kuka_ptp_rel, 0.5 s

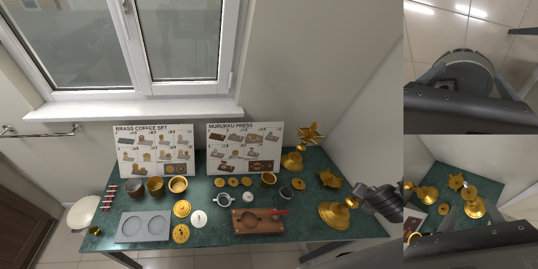R joints 35 100 -83 127 -37 -59 -14, 266 -655 1046, 30 -58 -76, -89 -46 1, 60. L joints -16 10 -27 24 1 1 -73, 15 312 523, 11 -2 -99, 97 -21 11, 110. Torso joints 924. Base. Camera 130 -18 1624, 71 -16 -69, -22 -98 0

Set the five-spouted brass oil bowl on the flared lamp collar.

R: PTP_REL {A1 -0.46, A2 1.04, A3 -1.39, A4 0.69, A5 4.15, A6 -0.42, A7 -2.34}
L: PTP_REL {A1 -0.07, A2 -0.11, A3 0.00, A4 -0.66, A5 0.25, A6 0.95, A7 -0.04}
SET_base({forward 41.0, left 2.2, turn_left 6.38})
